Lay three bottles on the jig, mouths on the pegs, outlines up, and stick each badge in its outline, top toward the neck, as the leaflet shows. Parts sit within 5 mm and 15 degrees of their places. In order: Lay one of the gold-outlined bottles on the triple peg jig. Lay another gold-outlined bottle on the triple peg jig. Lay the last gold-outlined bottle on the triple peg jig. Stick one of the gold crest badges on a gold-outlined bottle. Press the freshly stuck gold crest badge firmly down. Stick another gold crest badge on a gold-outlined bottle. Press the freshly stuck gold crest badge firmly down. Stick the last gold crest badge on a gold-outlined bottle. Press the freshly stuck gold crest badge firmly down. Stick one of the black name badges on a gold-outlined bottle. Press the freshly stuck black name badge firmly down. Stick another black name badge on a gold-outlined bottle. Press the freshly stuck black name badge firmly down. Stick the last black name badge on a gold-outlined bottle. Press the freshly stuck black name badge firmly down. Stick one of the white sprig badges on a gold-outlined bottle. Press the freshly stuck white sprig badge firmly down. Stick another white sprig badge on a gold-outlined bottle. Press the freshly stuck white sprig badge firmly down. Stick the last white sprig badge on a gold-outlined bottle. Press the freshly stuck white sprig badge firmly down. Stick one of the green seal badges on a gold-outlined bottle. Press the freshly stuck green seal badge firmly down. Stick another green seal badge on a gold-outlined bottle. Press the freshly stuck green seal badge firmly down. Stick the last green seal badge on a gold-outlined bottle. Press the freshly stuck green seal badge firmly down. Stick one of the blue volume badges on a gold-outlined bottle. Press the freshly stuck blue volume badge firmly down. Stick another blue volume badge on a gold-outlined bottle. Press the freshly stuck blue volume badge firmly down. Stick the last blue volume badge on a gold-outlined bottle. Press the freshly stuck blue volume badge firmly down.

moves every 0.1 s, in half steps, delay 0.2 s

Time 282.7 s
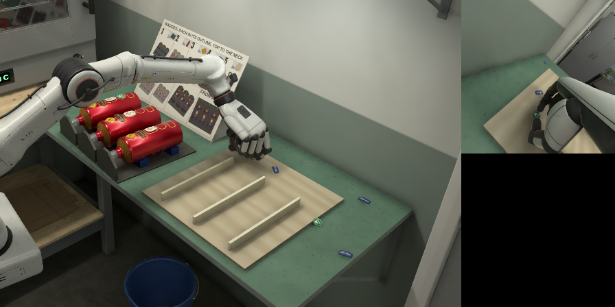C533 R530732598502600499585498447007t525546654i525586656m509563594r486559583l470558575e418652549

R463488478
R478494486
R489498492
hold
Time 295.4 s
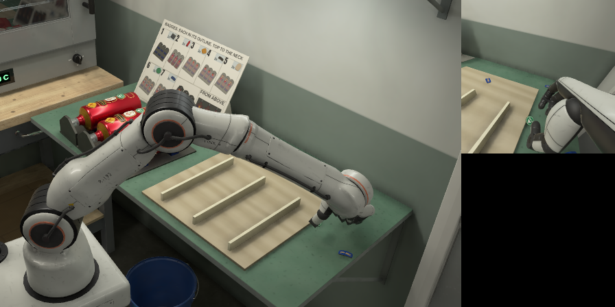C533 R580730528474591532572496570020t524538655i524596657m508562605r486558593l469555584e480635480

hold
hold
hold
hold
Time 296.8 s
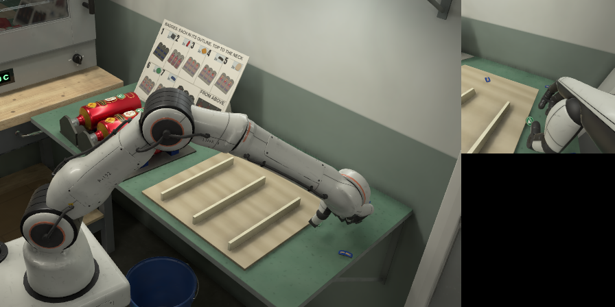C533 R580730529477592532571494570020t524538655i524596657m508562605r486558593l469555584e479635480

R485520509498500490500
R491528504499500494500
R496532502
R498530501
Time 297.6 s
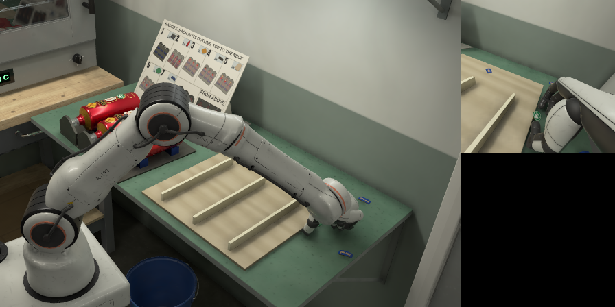C533 R577740532484594530571489569019t524538654i524596657m508562605r486558593l469555584e477633482

hold
Rt499504501i500497500
Rt500506501i501494500
hold
Rt500502500i501494499
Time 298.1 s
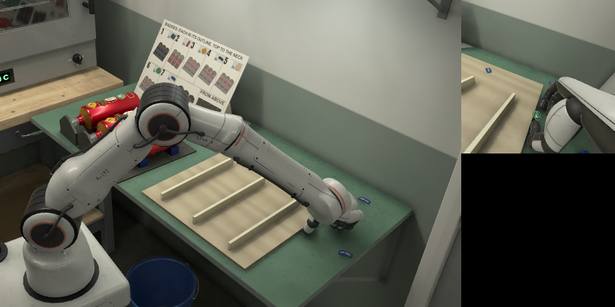C533 R577740531484594530571490569017t525540654i524595657m508562605r486558593l469555584e477633482

hold
Rt499500500i500497500
Rt499501500
Rt499502501
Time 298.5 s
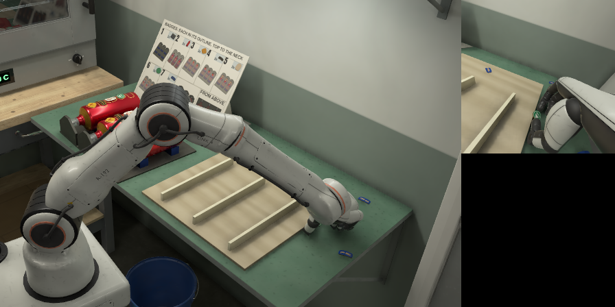C533 R577740532484594530571490569010t525544654i525588656m508561605r486558593l469555584e477633482

Rt499500500i500498499
Rt500502499i500495498m500500498r500500498l501500498
Rm501500496r500500496l501501496
Rm501500495r500500496
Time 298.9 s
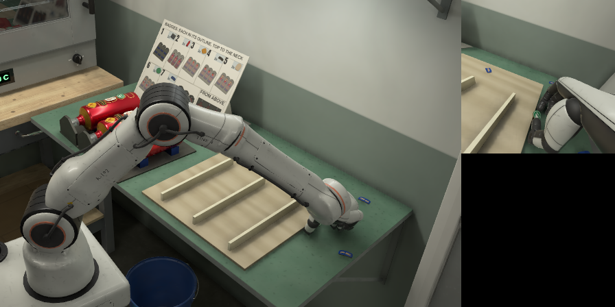C533 R577740532484594530571490569008t525545654i525587657m508561605r486558593l469555584e477633482

Rt500503500m500500495r500500496l501501496
Rm500500496r500501496l500501497
Rm500500496r500501496l500501497
Rm500501497r500501497l500501497
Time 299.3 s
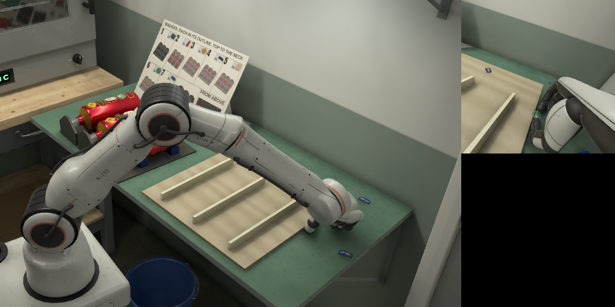C533 R577740532485594530571489569007t525545654i525585656m509561599r486558588l470557579e478633482

Rm500501497r500501497
Rt499502500i500498500m500501497
Rm500500499
Rt499501500i500499501m500500501r500500501l501500501
Rm500500503r500500502l501499502
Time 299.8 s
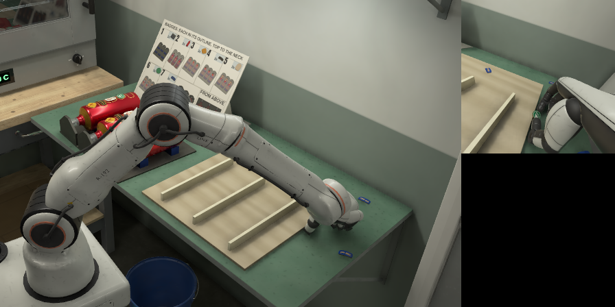C533 R577740532485594530571489569007t525545654i525585656m509563594r486559584l469558576e477633482

Rt500499500i500500501m500500504r500499503l501499503
R496500500m500500504r500499503l500499503
R496496500m500500504r500499503l500499503
R496486500m500500503r500500503l500499503
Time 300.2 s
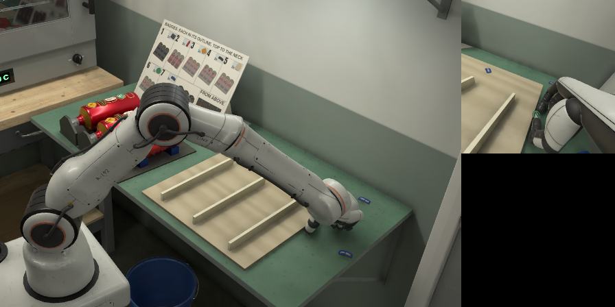C533 R577740532485594530571489569007t524545654i525585657m509562597r486558586l470557578e477633482

R498478501t500501500i500498499m500500503r499500503
R497476504497500499500t500502500i500501499m499500503r499500503l500500503
R498478510495500498500m499500503r500500503
R497484517493500494500m500500503r500500503l501500502
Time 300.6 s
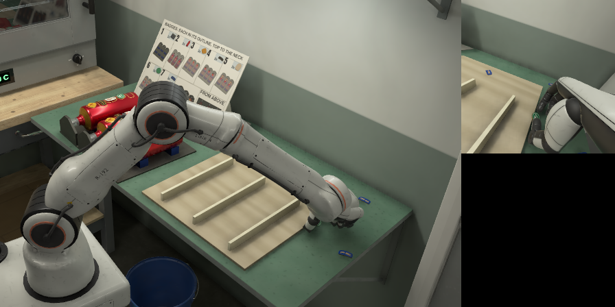C533 R577737532485594530571490569007t524545654i525585657m509562601r486558590l469556582e476632482

R497492512m500500503r500499502
R497498504497500499500l501500501
hold
R498498501
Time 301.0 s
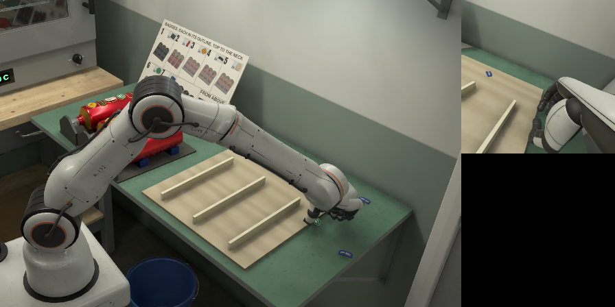C533 R577735534487596526571491570007t524546654i525587656m509562605r486557594l470556584e474630483

R497498499
R500488496
R503476492501500502500t500499500i500502500
R508470483504500505500t500493500i499507500
R513470472505500506500t500491500i499508500
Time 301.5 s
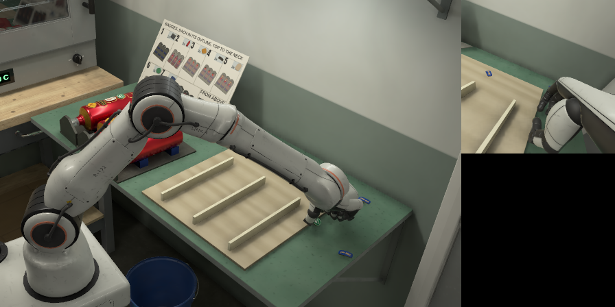C533 R577734534487596526571491570007t524546654i525587656m509562605r486557594l470556584e474630483

R510486475505500506500
R506502489
R501510497
hold
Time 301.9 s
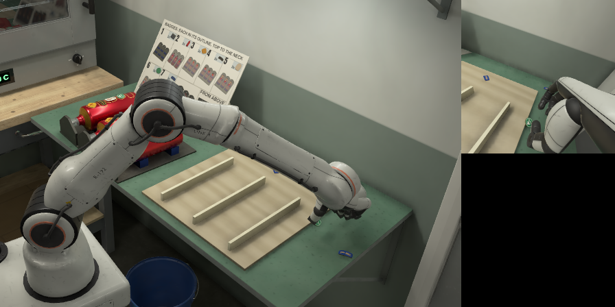C533 R580729529483594529572491569019t524538654i524595656m509562606r486557594l470556584e475631481

hold
hold
hold
R491500504
R486502509501500502500
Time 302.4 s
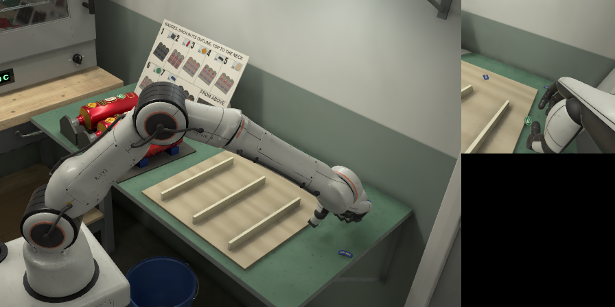C533 R580730529483594530572492569020t524537654i524595656m509562606r486557594l470556584e476632481

R484510512
R484520512503498501500
R488532508
R494536501
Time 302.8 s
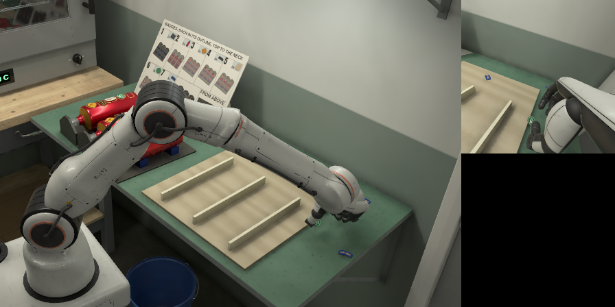C533 R578731531482594530572492569020t524537654i524595656m509562606r486557594l470556584e476631481

R497530499
R497520499
hold
Rt499500501
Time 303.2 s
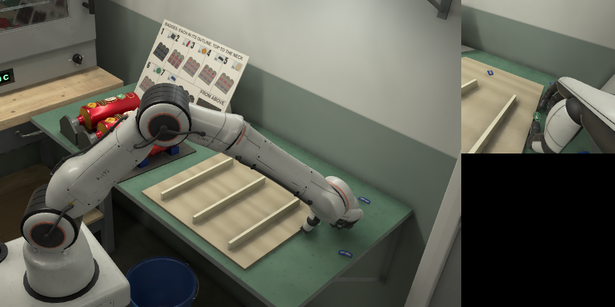C533 R576739532481593531571492570020t524537654i524595656m509562606r486557594l470556584e478633481

Rt498500502
Rt499504501i500497500
Rt499505501i500495500
hold
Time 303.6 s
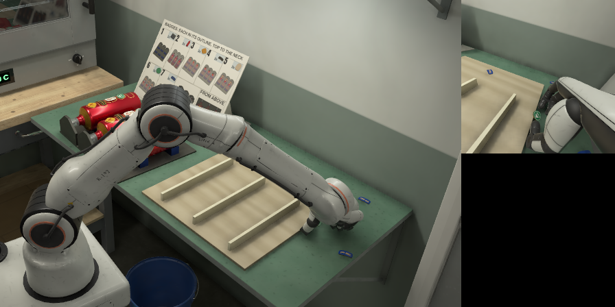C533 R577739531481593531571492570020t525538654i524595656m509562606r486557594l470556584e478634481

Ri501495500
Ri501495500
Rt500501500
Rt500503500i500497500
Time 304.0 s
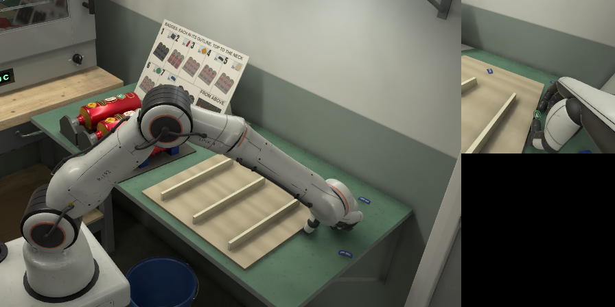C533 R577740532481593531571492570012t524542654i525590657m509562605r486557594l470556584e478634482

Rt501504500
hold
Rt501500500i500498499m500500499
Rt501502499i501496498m500500496r500501497l500500497
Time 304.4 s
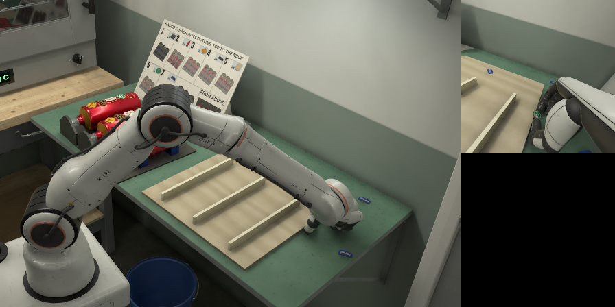C533 R577740532481593531571491570008t524545655i525587657m509562605r486557594l470556584e478634482

Rm500499495r500500496
Rt501503499i501496499m500500495r500500496l501500496
Ri500496499m500500495r500500496l501501496
Rm500500496r500500496
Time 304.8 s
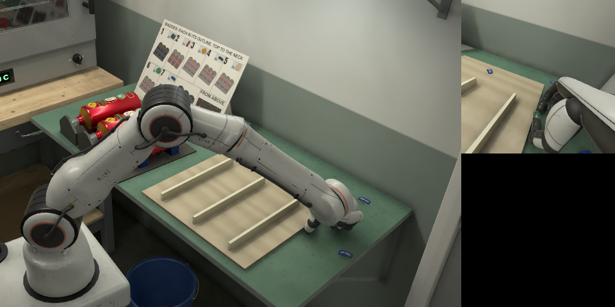C533 R577740532481593531571491570007t524545654i526585656m509561601r486557591l470556582e478634482

Rm500500496r500501496l500501497
Rm500501497r500501497l500501498
Rl500501498
Rm500501498r500501498l500501498
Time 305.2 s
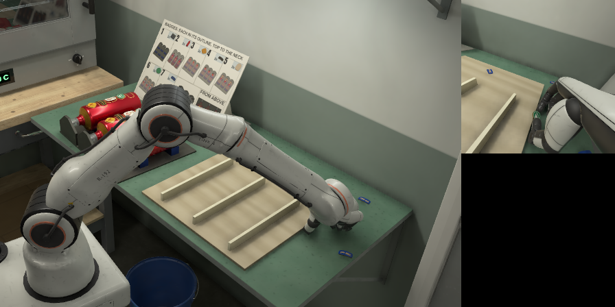C533 R577740532481593531571491570007t524545654i525585656m509562596r486557586l470557578e478634481

Ri500497499r500502498
Ri500498499
Rt500501499
R497498499t500501500m500500501r499500500l501499501
R497492499r499500501
R497484499m500500502
R498478501t501503500r500500501
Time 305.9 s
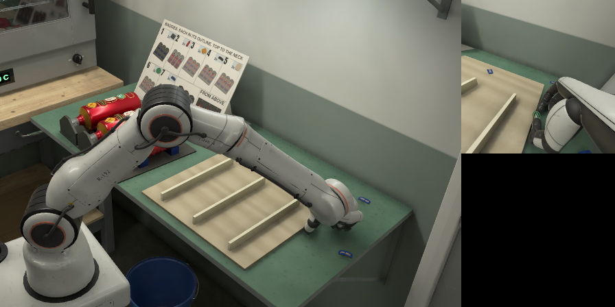C533 R576740532481593531571491570007t524545654i525585656m509563594r486559583l469558576e478634481

R498476505497502499500i500498500
R499478512494502496500m500500501r500500501l501500501
R497484526488500493500t500501499m500499502r500499502l501500502
R497490541481500487500m500499503r500499502
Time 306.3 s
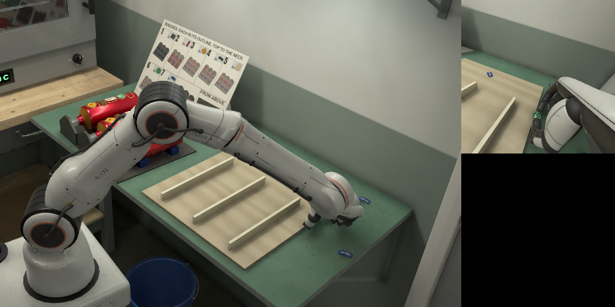C533 R576735532482594530572492569006t524546655i525584656m509563595r486559584l470557576e476632482

R497494555474500483500m500500504r500499503l500499503
R495494560471502481500i500499500r500499503
R495498555474502481500t500501500m500500503l500499503
R498502547479500483500m500500503r500500502
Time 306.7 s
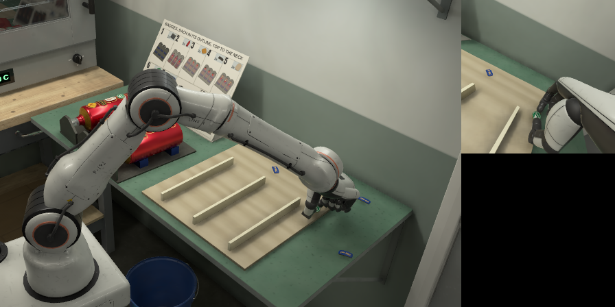C533 R577734541491598515571496570006t524546654i525584657m509562599r486558588l470556579e472628487

R498512529486500489500m500500503r500500502l501500502
R498516514r500500502
R497514504m500500502
R497510499m500500501
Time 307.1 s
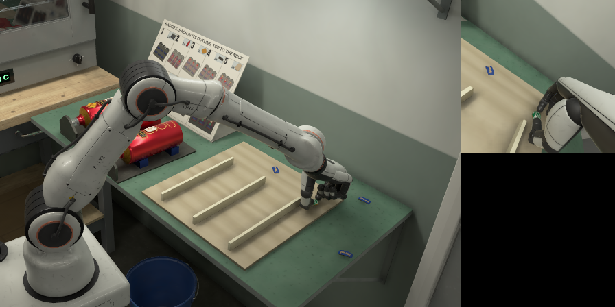C533 R577736549500600501572499570006t524546655i525584657m509562602r486558590l470556582e468627494

Ri500499500m500500499
R499502498t500499500i500501500m500500499r500500499
Rt500498500i500502500
Rt500497500i500503500
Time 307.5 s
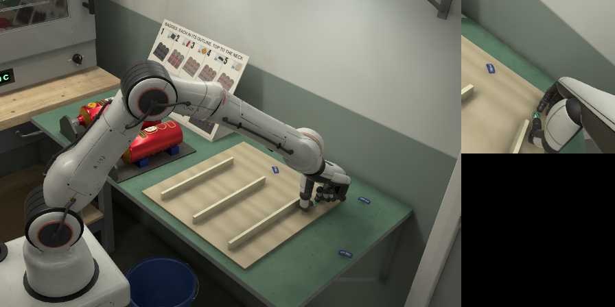C533 R577738549501600501572499570006t524546655i525584657m509562602r486558591l470556582e468627494

Rt500497500i499504501
Rt500494500i499509501m500500501r500500501
Rt499492501i498513501m500500502r500500502l500500501
Rt499495500i498513500m500500503l500500502
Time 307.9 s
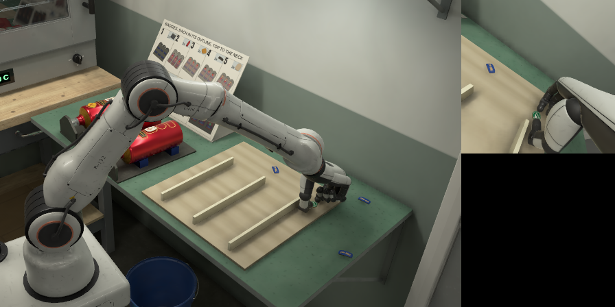C533 R577738549501600501572499570009t524543654i525586656m509562602r486558591l470556582e468627494

Rt500498501i498510500r500500502
Rt500499500
Rt501500500i499502501
Rt500501500i499503500
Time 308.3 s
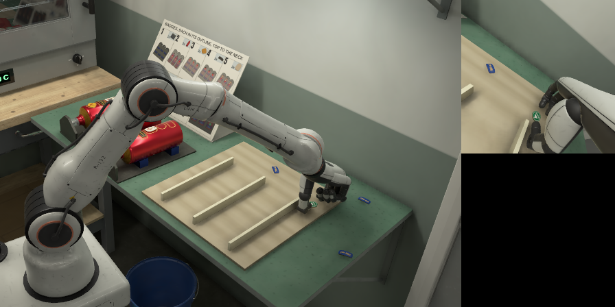C533 R577738549501600501572499570022t524538655i523600656m509561605r486557593l470556584e468627494

Rt500504499i500498500m500500499r500500499l500500499
Rt500506499i501495499m500500496r500500496l501500496
Rt500506498i501494499m500500495
Rm500500495r500500496l501501496
Rm500500495r500500496l501501496
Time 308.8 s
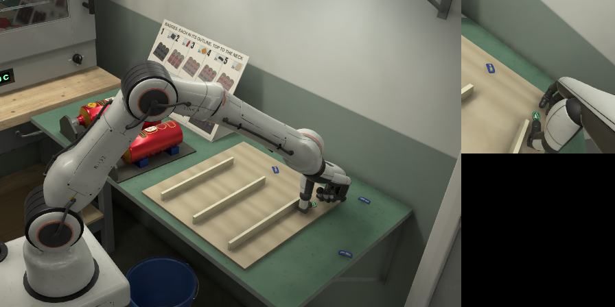C533 R577738549501600501572499570017t524542654i524597655m509562602r486557591l470556582e468627494

Ri500499500m500500496r500501496
Rt500499501m500500496r500501496l500501497
Rt500493502i500500502m499500509r500500508l500499507
Rm499501509
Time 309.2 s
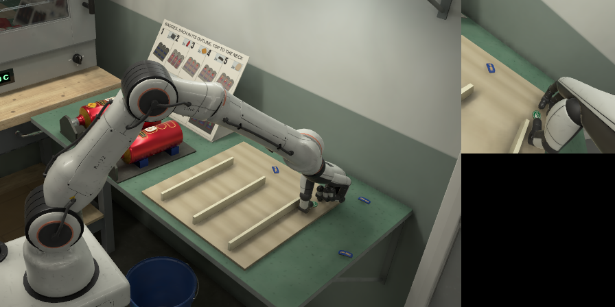C533 R577739549501600501572499570012t524545652i524595655m509562596r486558586l470557577e468627494

R499498498m500501508
hold
Ri499501501
Ri499502501
hold
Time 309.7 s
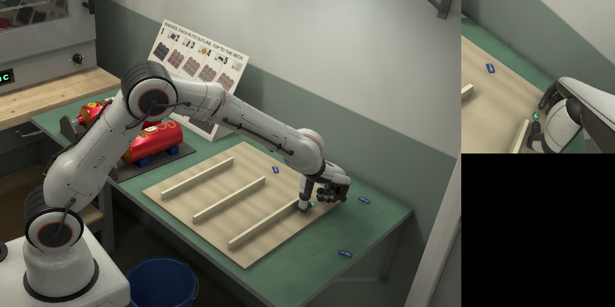C533 R577738549501600501572499570020t524538654i524594656m509562605r486558594l470556585e468627494

R499494498499498498500
R497484499499492498500
R497474499500478500500
R499472498500458500500i500499499
R500476500500444500500
R500478500501436502500
